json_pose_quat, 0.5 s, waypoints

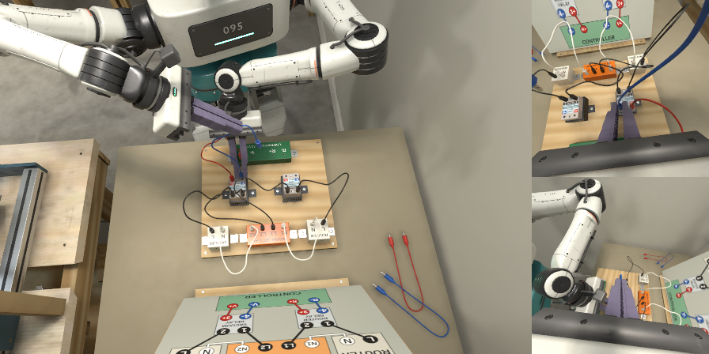R 402 -82 336, 20 68 -71, 96 -29 0, 2. L 395 -88 102, 52 -16 -84, -29 -96 0, 10. Base. Camera 780 -145 930, -38 13 -91, 36 93 -2
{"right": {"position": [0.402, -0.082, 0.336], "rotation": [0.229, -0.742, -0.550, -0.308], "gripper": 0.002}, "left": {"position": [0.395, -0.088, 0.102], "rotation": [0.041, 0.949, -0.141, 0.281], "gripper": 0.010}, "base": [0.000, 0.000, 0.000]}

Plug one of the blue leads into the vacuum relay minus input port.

{"right": {"gripper": 0.000}, "left": {"position": [0.395, -0.088, 0.090], "rotation": [0.038, 0.949, -0.142, 0.278], "gripper": 0.000}}
